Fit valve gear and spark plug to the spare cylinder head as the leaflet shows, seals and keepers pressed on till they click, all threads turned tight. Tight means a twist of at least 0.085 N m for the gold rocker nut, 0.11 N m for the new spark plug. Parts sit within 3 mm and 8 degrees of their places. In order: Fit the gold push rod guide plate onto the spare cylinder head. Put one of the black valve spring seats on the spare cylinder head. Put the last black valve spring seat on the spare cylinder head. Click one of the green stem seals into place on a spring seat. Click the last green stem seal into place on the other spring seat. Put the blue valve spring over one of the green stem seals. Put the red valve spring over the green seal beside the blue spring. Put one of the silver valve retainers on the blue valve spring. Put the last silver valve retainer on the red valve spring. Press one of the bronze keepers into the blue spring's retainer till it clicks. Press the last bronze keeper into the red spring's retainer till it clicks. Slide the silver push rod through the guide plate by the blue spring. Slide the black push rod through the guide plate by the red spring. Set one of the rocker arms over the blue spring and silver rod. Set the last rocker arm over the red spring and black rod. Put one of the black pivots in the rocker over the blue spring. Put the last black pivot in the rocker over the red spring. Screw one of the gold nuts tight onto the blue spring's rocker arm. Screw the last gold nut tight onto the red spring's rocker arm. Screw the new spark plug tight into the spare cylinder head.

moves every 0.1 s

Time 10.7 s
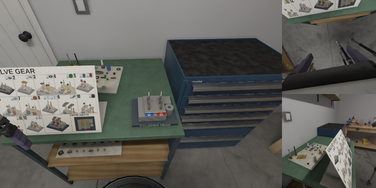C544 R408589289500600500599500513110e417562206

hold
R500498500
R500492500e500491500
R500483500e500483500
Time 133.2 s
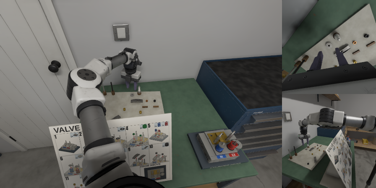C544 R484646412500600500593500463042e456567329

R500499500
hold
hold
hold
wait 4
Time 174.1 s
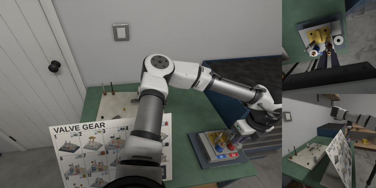C544 R596633316499600499599501514013e510560336

R500508500500500500510
R500507500500500500507
hold
hold
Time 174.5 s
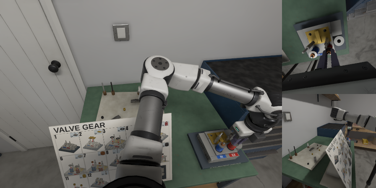C544 R596636316499600499599501514013e510562336

hold
hold
hold
hold
R500499500
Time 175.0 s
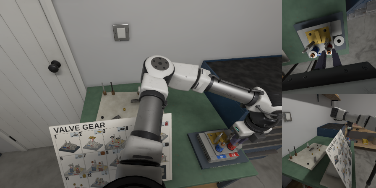C544 R596636316499600499599501514020e510562336

R500495500
R500491500500500500489e498493499
Re499493499
R500498500
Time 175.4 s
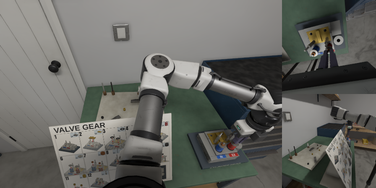C544 R596634316499600499599501514007e510560335

hold
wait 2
R500504500
R500509500
R500512500
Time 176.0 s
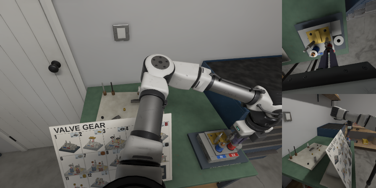C544 R597635316499600499599501514007e510561336

R500514500
R500515500
R500513500
R500510500
R500505500
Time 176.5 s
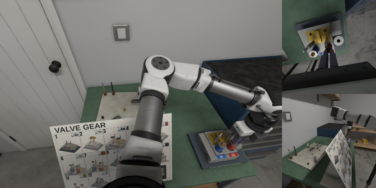C544 R597635316500600500599501514007e511561336

R500501500
R500498500500500500513
hold
R500498500
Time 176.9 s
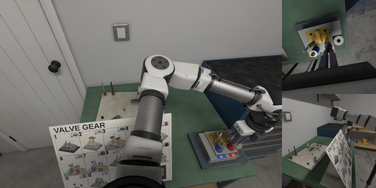C544 R597634316499600499599501514011e510561336

hold
hold
R500504500
R500507500500500500480
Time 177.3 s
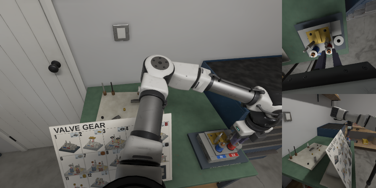C544 R597635316499600499599501514020e510561336

R500506500
R500502500
hold
hold
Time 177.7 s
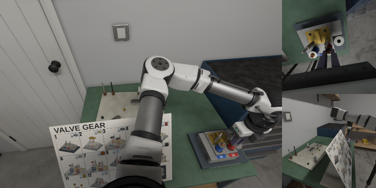C544 R597636316499600499599501514013e510562336

hold
hold
R500498500
R500497500
hold
R500496500
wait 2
R500498500500500500510e500496499
R500499500
hold
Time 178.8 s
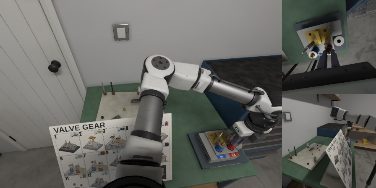C544 R597636316499600499599501514013e510561336

R500498500
R500490500
R499481500
R495468503500500499500
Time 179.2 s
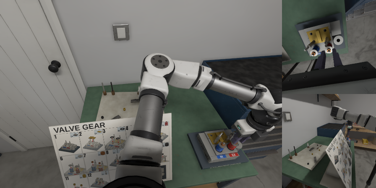C544 R596631316499600499599501514023e510559335

R488461507e482479497
R473473516e469484499
R459490525e455494501
R453500530500500500500e449500500
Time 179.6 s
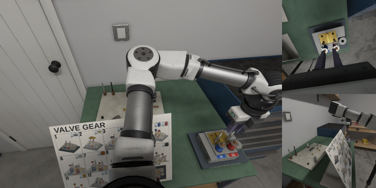C544 R586621323500600500599500514023e496553335

R452503530501500500500e451501497
R453504529501500501500e453503495
R453504529e455502492
R452504530e456502489
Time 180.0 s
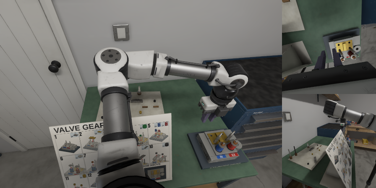C544 R565622335501600501599499514023e475554333

R452504530501500501500
R452504530
R453504530
R453504530e465503484
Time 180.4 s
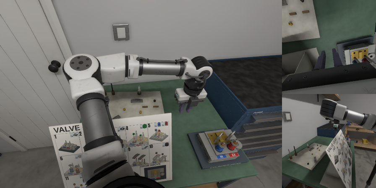C544 R545623348500600501599500513023e457557327

R452503529501500500500e467501482
R452503529e470503482
R452504529501500501500
R453504530
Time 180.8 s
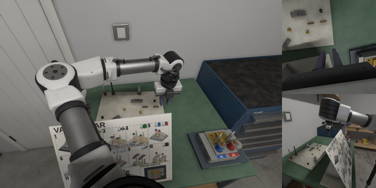C544 R524625361500600502599499513023e444558320

R453504530501499501500
R452504529e482503486
R452503529501500500500
R453503530
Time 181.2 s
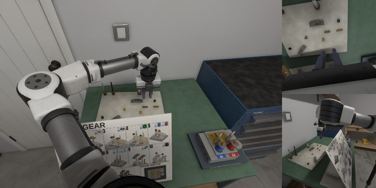C544 R504627374500600503599499514023e436561314

R453504530501500501500
R453504529501500501500e492504493
R453503529e494502494
R452503529
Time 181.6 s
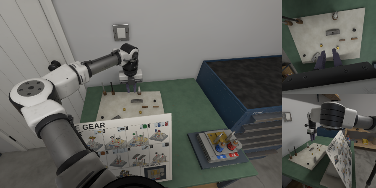C544 R483628387500600504599500514023e432564311

R453504529501500501500
R453504530
R453504530502500500500e503507504
R453503529e506506507
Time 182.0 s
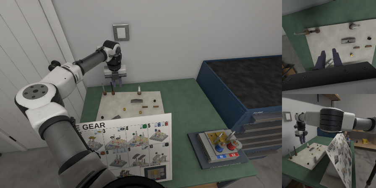C544 R463630400500600505599499513023e432568312

R453503529e511506511
R456504528501500501500
R460503526
R471502520
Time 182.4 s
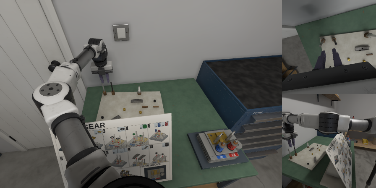C544 R443631412500600506599499513023e439571318

R482501513
R491500507
R496500504
hold
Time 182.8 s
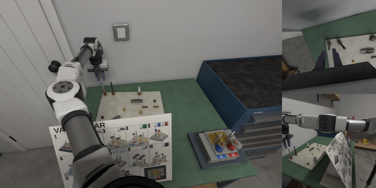C544 R438632416499600506599500513023e443573322

hold
hold
hold
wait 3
R500505500500500500495
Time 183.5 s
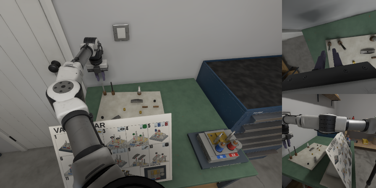C544 R438632416499600507599500514023e443573322

R500511499
R500516499
R500517500
R500515500
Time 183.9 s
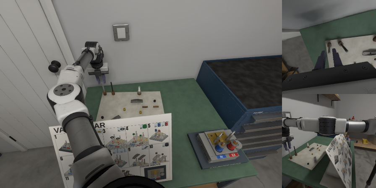C544 R438638416499600507599500513023e443576322

R500512500
R500507500
hold
hold
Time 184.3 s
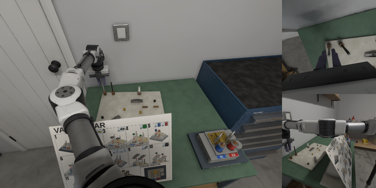C544 R438641416499600507599500514018e443578322

R500499500500500500495
hold
R500500500500500500497
hold
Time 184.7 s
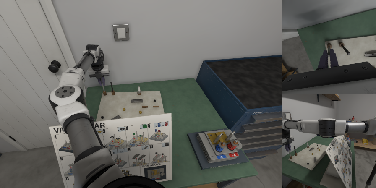C544 R438641416499600507599500513009e443578322

R500500500500500500497
hold
hold
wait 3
R500491500
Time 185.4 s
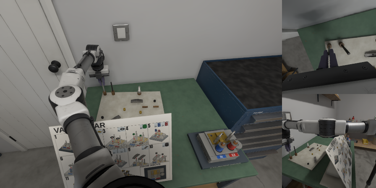C544 R438641416499600507599500513007e443578322

R500480500e500487499
R500466500e501480498
R503459498e500478497
R518468490e489481488
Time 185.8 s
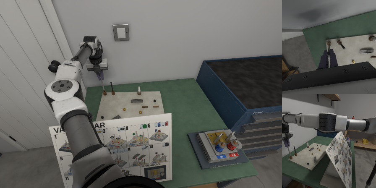C544 R438628415499600507599500513007e443571321

R534482480500500500500e479486481
R544492474e479489481
R547497472e484490484
R547499472e488491487
